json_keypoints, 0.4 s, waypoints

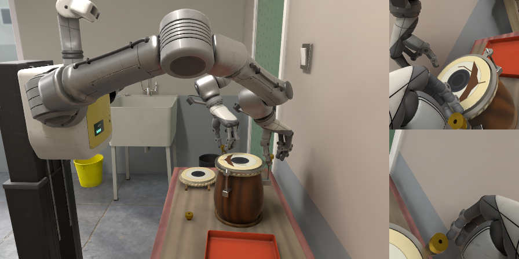R 702 -40 242, 0 0 -100, 87 50 0, 35, tips 14 25 134, 26 76 136, 7 76 135, -11 44 71. L 544 65 242, 0 0 -100, -72 69 0, 20, tips 16 -32 134, 26 -68 135, 7 -69 135, -11 -47 60. Base. Camera 481 -928 595, -4 96 -28, 100 4 -1
{"right": {"points": [701.6, -40.7, 361.8, 677.8, -54.1, 241.7, 725.6, -26.6, 241.9], "thumb": [14.3, 25.1, 134.4], "index": [25.9, 76.4, 135.5], "middle": [6.7, 76.4, 135.3], "ring": [-10.6, 43.5, 71.1]}, "left": {"points": [544.5, 65.1, 362.0, 529.9, 79.3, 242.0, 559.1, 51.3, 242.0], "thumb": [15.5, -31.9, 133.8], "index": [25.6, -67.7, 135.3], "middle": [6.7, -69.5, 134.6], "ring": [-10.8, -47.1, 60.2]}, "base": [0.0, 0.0, 0.000]}

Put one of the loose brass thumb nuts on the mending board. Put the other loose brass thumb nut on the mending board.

{"right": {"points": [690.9, -19.9, 362.3, 672.3, -29.5, 242.3, 709.2, -10.5, 242.3], "thumb": [15.7, 32.7, 134.4], "index": [25.9, 69.2, 135.6], "middle": [6.7, 69.3, 135.4], "ring": [-10.6, 43.4, 70.6]}, "left": {"points": [544.4, 66.4, 362.2, 535.3, 75.3, 242.2, 553.6, 57.6, 242.2], "thumb": [11.5, -48.5, 128.8], "index": [24.7, -60.3, 133.4], "middle": [6.7, -64.0, 132.6], "ring": [-10.8, -46.4, 60.3]}}
